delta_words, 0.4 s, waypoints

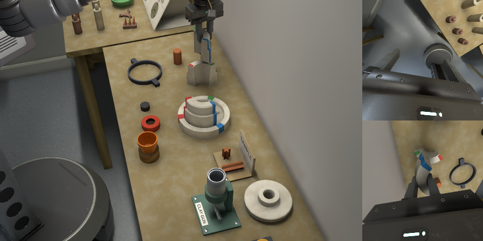R 41 822 1190, 0 100 0, -90 0 -43, 24. L -657 703 1620, 0 100 0, 75 0 -66, 110. Base. Camera 1745, -3 71 70, 100 4 0

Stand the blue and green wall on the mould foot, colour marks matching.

R right 27 near 151 cw 11 tipleft 1 close 24 L left 1 B500500500
